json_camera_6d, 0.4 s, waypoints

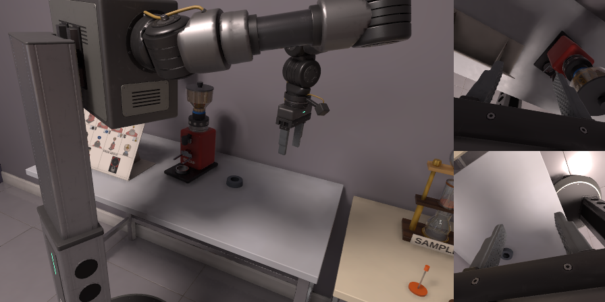R 177 -14 907, -6 91 42, -64 29 -72, 67. L -276 -385 1385, -7 90 42, 98 14 -13, 70. Base. Camera 703, 6 -91 -42
{"right": {"position": [0.177, -0.014, 0.907], "rotation": [0.769, 0.311, -0.558, -0.636, 0.286, -0.717], "gripper": 0.067}, "left": {"position": [-0.276, -0.385, 1.385], "rotation": [0.173, -0.408, 0.897, 0.982, 0.138, -0.127], "gripper": 0.070}, "base": [0.000, 0.000, 0.000]}

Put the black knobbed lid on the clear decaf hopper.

{"done": true}
